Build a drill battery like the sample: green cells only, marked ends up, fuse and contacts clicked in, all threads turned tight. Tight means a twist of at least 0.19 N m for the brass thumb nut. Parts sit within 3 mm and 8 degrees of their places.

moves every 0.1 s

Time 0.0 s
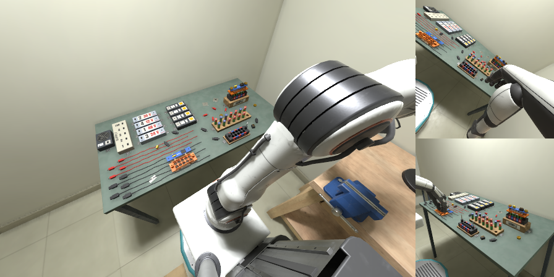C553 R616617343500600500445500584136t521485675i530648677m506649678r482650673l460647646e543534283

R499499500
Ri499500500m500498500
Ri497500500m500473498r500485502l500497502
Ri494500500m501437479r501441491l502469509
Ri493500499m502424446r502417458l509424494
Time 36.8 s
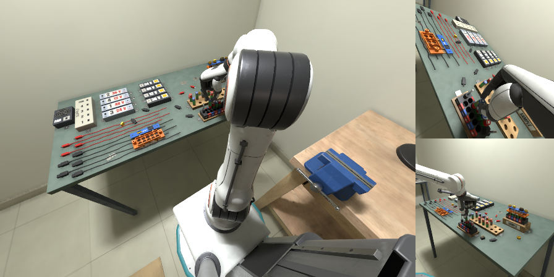C553 R504617406497600502414496551005t521546676i523580678m509564589r486560580l469559572e520530293

R499503500
R499505500
R499505500
R500504499
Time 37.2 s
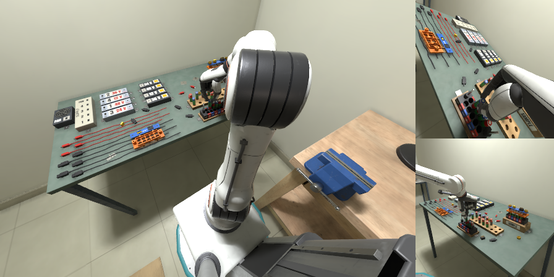C553 R504619406497600502414496551005t521546676i523580678m509564589r486560580l469559572e520530294

R500504499
R500504499
R500505499
R500505499
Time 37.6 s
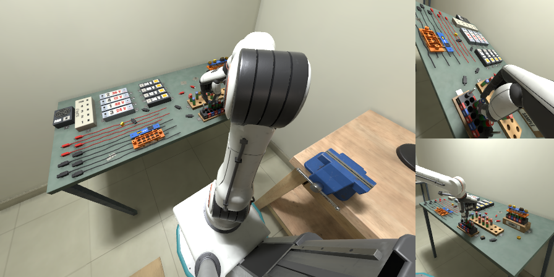C553 R504621406497600502414496551005t521546676i523580678m509564589r486560580l469559572e520530294

R500504500
R500504500
R500504499
R500504499
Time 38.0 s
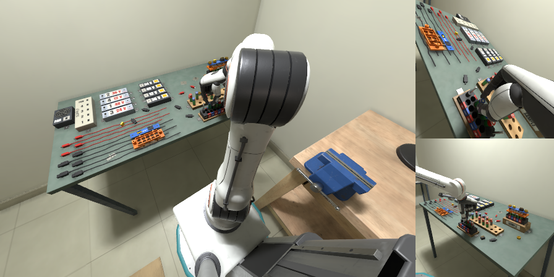C553 R504623406497600502414496551005t521546676i523580678m509564589r486560580l469559572e520530295

R500504499
R500505499
R500504499
R500502500
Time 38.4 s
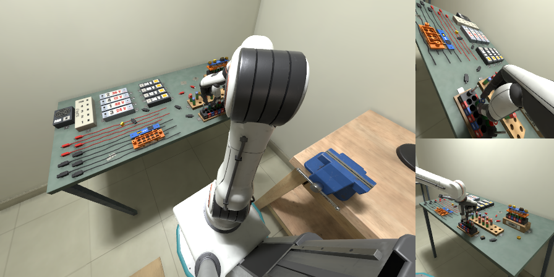C553 R504626406497600502414496551005t521546676i523580678m509564589r486560580l469559572e520530296

hold
hold
hold
R500499499t501505499i501495499
Rt499500500i500499500
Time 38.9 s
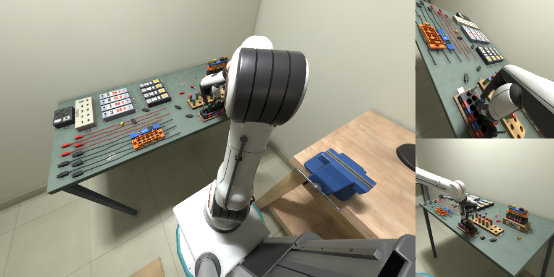C553 R503626406497600502414496551005t521546676i523581679m509564589r486560580l469559572e520530296

R500498499t500499500i500501500
R500497499t500498500i500501500
R501487499t501498500i500502500
R501478501t500497500i499503500
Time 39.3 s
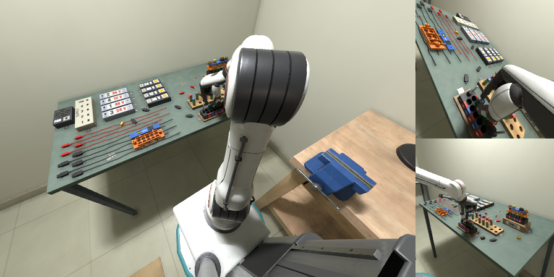C553 R504624406497600502414496551009t521544676i523582679m509564589r486560580l469559572e520530295

R504478509t500492500i498512499m500497504r500500504l501498504
R507486518t500491500i499513499m500499505r500498505l500498504
R512494531t500494500m499499510r500496506l501497508
R516498541t500499500m499501507r500498508l500499505
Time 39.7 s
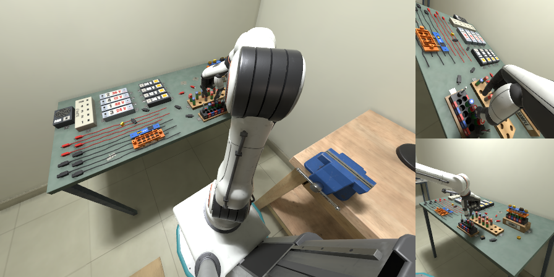C553 R506617414497600502414496551023t521535676i522595678m509562596r486558585l469557577e522532301

R519499547i499501500m500500504l501500504
R519498548m500500503r500501505l501500502
R517499544t500501500m500500503r500500503l501500502
R514501537m500500503r500500503l500500502
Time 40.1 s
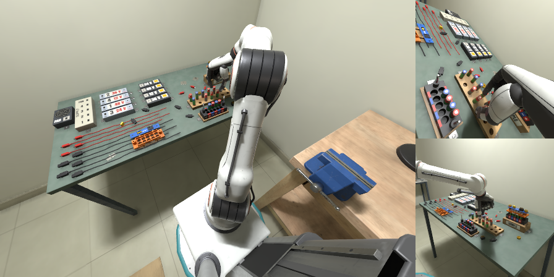C553 R514616431497600501414496551023t521536676i521597678m509562601r486557592l470556582e527540320

R510509525m500500503l500500502
R505518512m500500503
R501523503m500500503l501499501
R500521500l501499501
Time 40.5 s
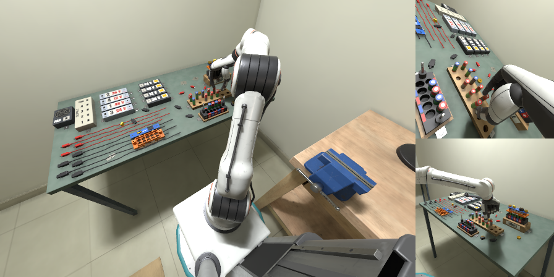C553 R517622441497600501414496551022t521536676i521597678m509562604r486557594l469556584e529545328

R500514498
hold
hold
hold
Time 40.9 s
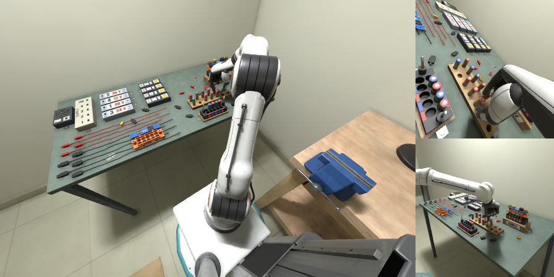C553 R517627441497600502414496551022t521536676i521597678m509562605r486557594l470555584e529545328

Rt500502500i500498500
R499500499t500504500i500495500
Rt500504500
Rt500504500i500495500
Rt500503500i500495500
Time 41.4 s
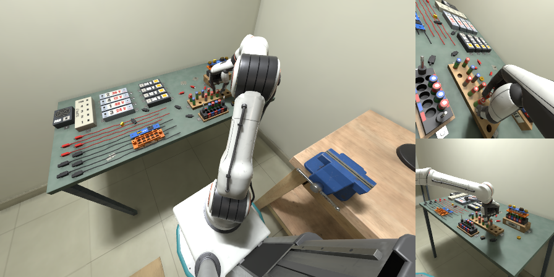C553 R517627441497600502414496551015t522541676i521592678m509562605r486557594l470555584e529545328

Rt499503500i500495500
Rt500503500i501495500
Rt500504500i501495500
Rt500504500i500495500
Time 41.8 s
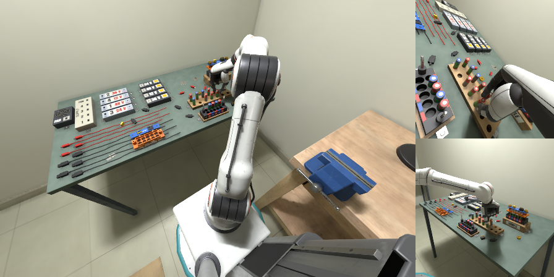C553 R517627441497600502414496551008t521545676i522586678m509562606r486557594l470555584e529545328

Rt500504500i500495500
Rt500504500i501495500
Rt500502499i500497499r500500499
Rt501505498i501494497m500500497r500500497l500500498
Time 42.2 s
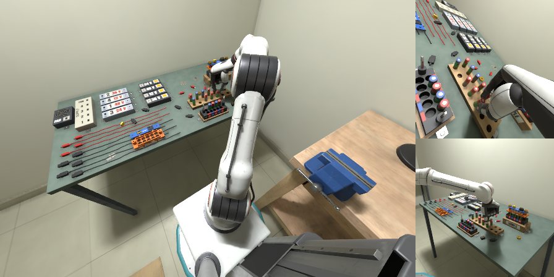C553 R517627441497600502414496551004t521547677i523583679m509562606r486557594l470555584e529545328

R500497499t501509497i502491496m500499495r500500496l501500496
R500487499r500500496
R500475499i501492498m500500495r500500496l501501496
R500465499t501509498m500500495r500500496l501501496
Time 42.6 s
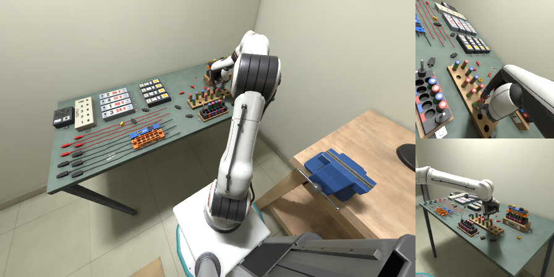C553 R517624441497600502414496551003t522547676i523582677m509561601r486557590l470555581e529545327

R499463496m500500496r500500496
R494471488m500500496r500501496l500501497
R489481477m500500496r499501496l500501497
R484488466m500500496r499501496l500501497
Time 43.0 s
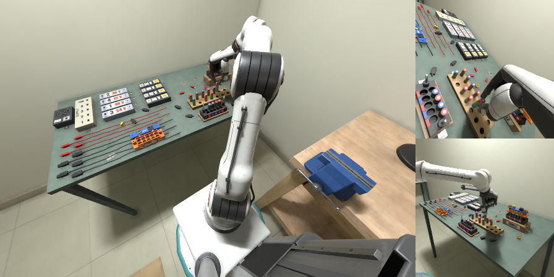C553 R515611436497600503414496551003t521547676i523582678m509562594r486557584l470557576e527541321

R481488458m500500496l500501497
R478488453m500501497r500502498l500501498
R478487453
R479488455m500502498r500502499l500501499
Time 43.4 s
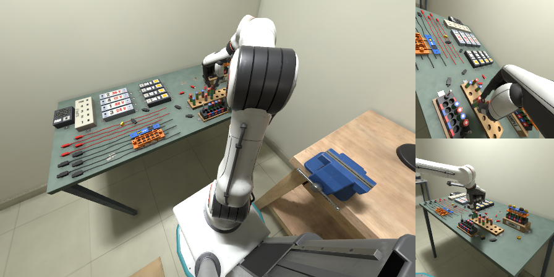C553 R506606418497600503414496552004t521547676i523582678m510563591r486559581l469559573e522532302

R481490459
R485496468r499502499
R490504479
R495518490
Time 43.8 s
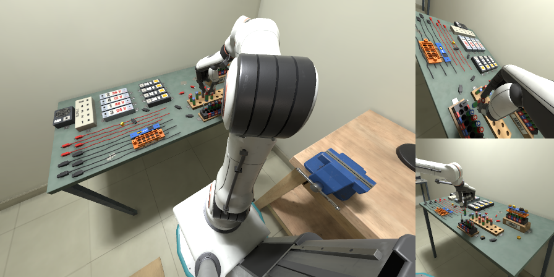C553 R499604404497600503414496552005t521547676i523582678m510564589r486561580l469559572e519529288

R498529497
R500530499
R500524499
R501512499
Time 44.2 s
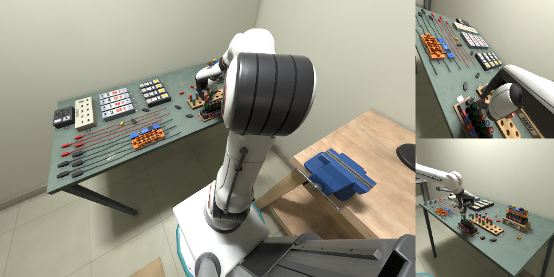C553 R499615403497600502414496551005t521547676i523582678m510564589r486561580l469559572e519529290

hold
hold
R500499500
hold
R500501501
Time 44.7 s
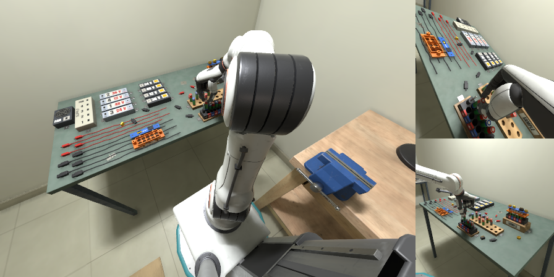C553 R499617403497600502414496551005t521547676i523582678m510564589r486561580l469559572e519529290

R500502501
R500504501
R500505500
R500505499
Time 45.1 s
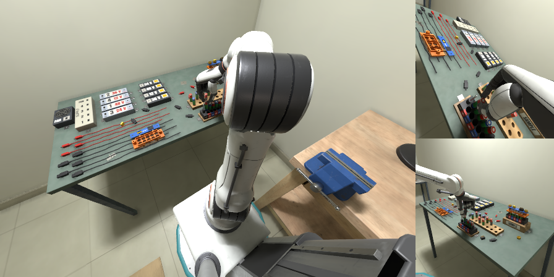C553 R499619404497600502414496551005t521547676i523582678m510564589r486561580l469559572e519529291

R500504499
R500504499
R500505500
R500504500
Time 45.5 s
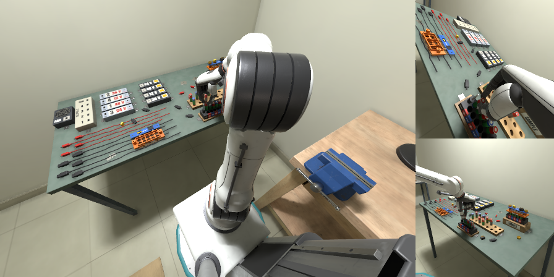C553 R499621404497600502414496551005t521547676i523582678m510564589r486561580l469559572e519530292

R501504499
R501504499
R500505499
R500504499
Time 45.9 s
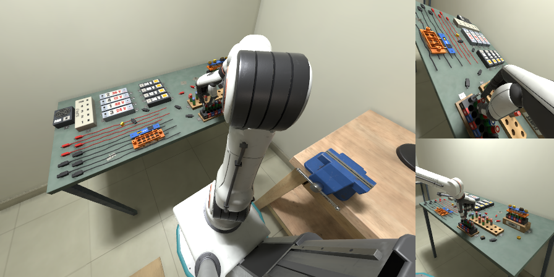C553 R499623404497600502414496551005t521547676i523582678m510564589r486561580l469559572e519530293

R500504499
R500504500
R500504500
R500502499
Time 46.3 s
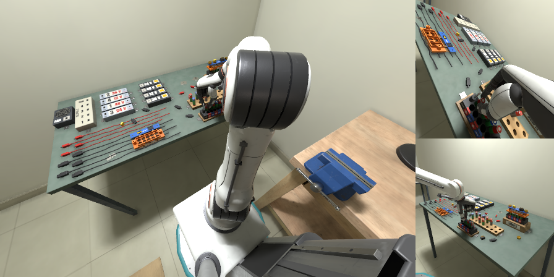C553 R499626404497600502414496551005t521547676i523582678m510564589r486561580l469559572e519530293

Rt502509498r500501499
hold
hold
Rt501505499i501496499
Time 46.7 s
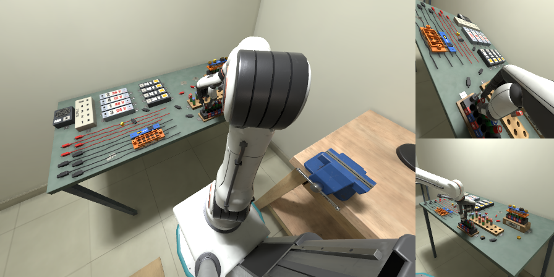C553 R499626404497600502414496551004t522547676i523582678m510564589r486561579l469559572e519530293

Rt499500500i500499500r500499500
Rt500499500i500501500
R500497500t500498500i500501500
R500487501t500498500i499502500
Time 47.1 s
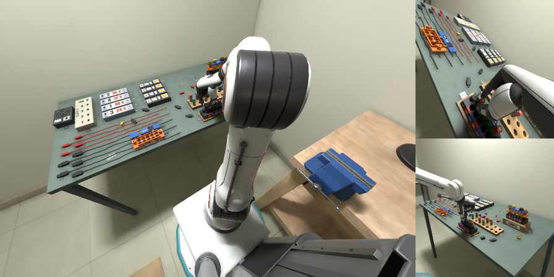C553 R499625404497600502414496551007t522545677i523583678m510564589r486560580l469559572e519530293

R501478505t500497500i499503500r500501500
R505479515t500492500i499510500m500497504r500499505l501498505
R508485527t500492500i499512500m500499505r500498505
R510492539t500495500m499499511r500496506l501497508
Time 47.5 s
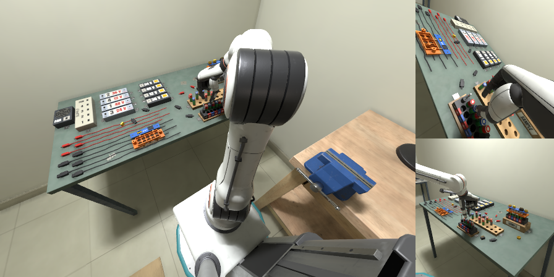C553 R501617410497600502414496551018t521538677i522593678m510562593r486559584l469558576e520531297

R512496547t500498500m499501507r500498507l500499505
R513500547m500500504r500499506l500500504
R512501544m500500503r500501505l500500502
R510510533m500500503r500500503l501499503
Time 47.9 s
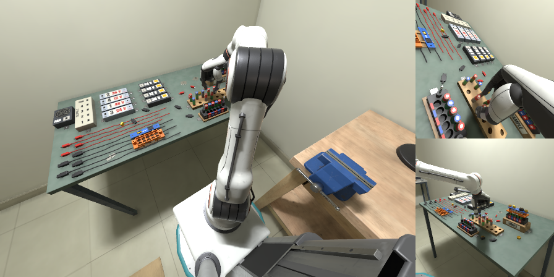C553 R506617430497600501414497551022t521536677i521597678m509562600r486557591l469556582e524538316

R506519521m500500503r500500502l501500502
R503523510m500500503l501500502
R501521502m500500503r500500501
R500513498
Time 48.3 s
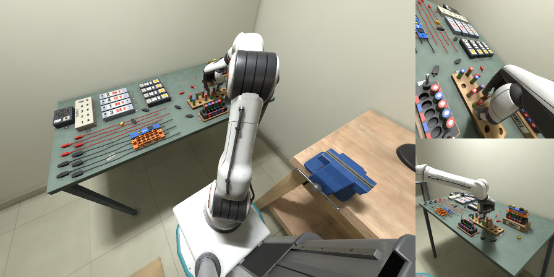C553 R508626436497600501414496551022t521536677i521597678m509562604r486557594l470556584e525542323

hold
hold
hold
R501500499t500503500i500496500
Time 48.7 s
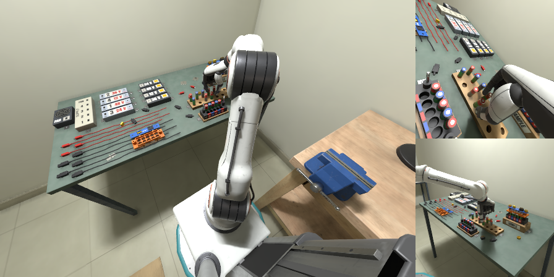C553 R508627436497600502414496551022t521536677i521597678m509562605r486557594l470556585e525541323

Rt500505500i500494500
Rt500505500i500494500
Rt500505500i500493500m499500501
Rt500504500i501493500
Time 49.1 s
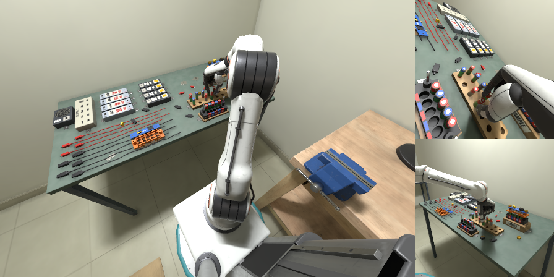C553 R508627436497600502414496551012t522543677i522589679m509562605r486557594l470556585e525541323

Rt500504500i501493500
Rt500504500i501493500
Rt500505500i501493500
Rt500505500i500495500
